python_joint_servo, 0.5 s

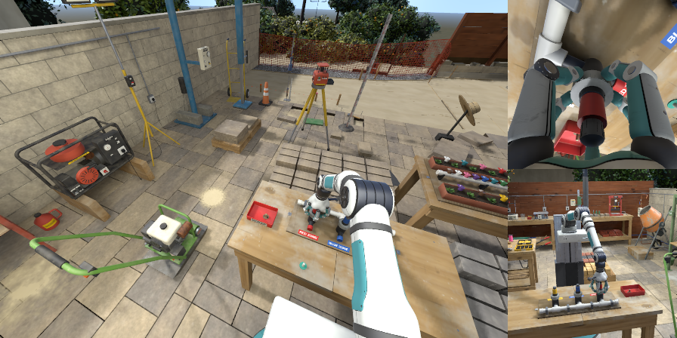R joints -12 67 69 0 44 -142, 696 134 80, 0 0 -100, -90 44 0, 50, tips 0 -33 145, 31 -10 145, 19 27 145, -20 27 145, -32 -10 145. Torso joints 893. Base. Camera 21 220 981, 67 28 -69, 39 -92 0
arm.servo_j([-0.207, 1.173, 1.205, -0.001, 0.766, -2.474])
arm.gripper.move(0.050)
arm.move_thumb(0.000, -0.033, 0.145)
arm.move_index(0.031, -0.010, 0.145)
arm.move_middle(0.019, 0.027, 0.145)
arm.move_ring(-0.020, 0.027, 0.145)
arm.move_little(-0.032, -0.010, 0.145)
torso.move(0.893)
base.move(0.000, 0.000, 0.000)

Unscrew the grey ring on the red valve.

arm.servo_j([-0.207, 1.170, 1.207, -0.002, 0.763, -2.902])
arm.gripper.move(0.053)
arm.move_thumb(0.000, -0.034, 0.145)
arm.move_index(0.033, -0.010, 0.146)
arm.move_middle(0.020, 0.027, 0.145)
arm.move_ring(-0.020, 0.028, 0.145)
arm.move_little(-0.034, -0.010, 0.146)
